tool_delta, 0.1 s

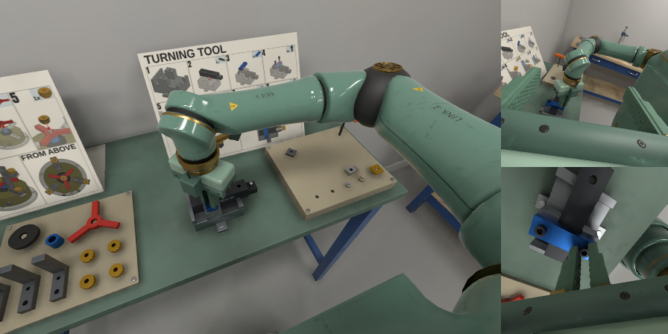R -86 423 267, 0 100 0, 89 -1 -46, 12. L -334 133 154, 91 7 41, 41 -12 -90, 110. Base. Head -21 50. Camera 487, 0 76 65, 100 0 0

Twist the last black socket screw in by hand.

R501500501501501555488 L500499500 B500500500
